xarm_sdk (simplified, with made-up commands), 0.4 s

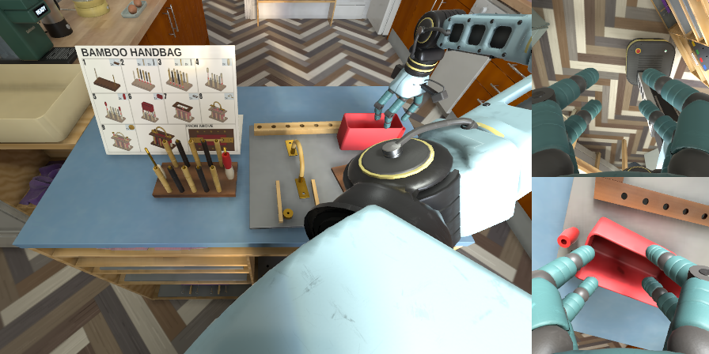R 158 -682 132, 0 1 -100, 39 92 1, 47, tips 18 -32 131, 19 32 131, -19 31 131, -19 -32 132. L 342 279 370, 0 0 -100, 0 -100 0, 40, tips 19 28 131, 19 -28 131, -19 -28 131, -19 28 131. Base. Head -51 54. Camera 97 -58 566, 37 -45 -81, -77 -63 0
right.set_servo_cartesian([158.2, -682.5, 132.4, 179.3, -0.2, 156.8])
right.set_gripper_position(361)
right.move_thumb(18.5, -32.0, 131.3)
right.move_index(18.6, 31.7, 131.3)
right.move_middle(-18.6, 31.0, 130.7)
right.move_ring(-18.6, -32.2, 131.6)
left.set_servo_cartesian([342.3, 278.5, 370.2, -179.9, -0.1, 0.1])
left.set_gripper_position(305)
left.move_thumb(18.6, 28.2, 131.1)
left.move_index(18.6, -28.1, 131.1)
left.move_middle(-18.6, -28.1, 131.1)
left.move_ring(-18.6, 28.2, 131.1)
base.move(0.0, 0.0, 0.0)
head.move(-50.6, 54.1)

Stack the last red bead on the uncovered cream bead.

right.set_servo_cartesian([106.0, -756.5, 129.6, 179.8, -0.1, 113.1])
right.set_gripper_position(366)
right.move_thumb(18.5, -32.2, 131.3)
right.move_index(18.6, 32.1, 131.4)
right.move_middle(-18.6, 31.1, 130.5)
right.move_ring(-18.6, -32.2, 131.7)
left.set_servo_cartesian([342.3, 278.6, 370.2, -179.9, 0.0, 0.1])
left.set_gripper_position(306)
left.move_thumb(18.6, 27.6, 131.3)
left.move_index(18.6, -27.6, 131.6)
left.move_middle(-18.6, -27.6, 131.6)
left.move_ring(-18.6, 27.6, 131.5)
base.move(-0.2, -0.1, 0.0)
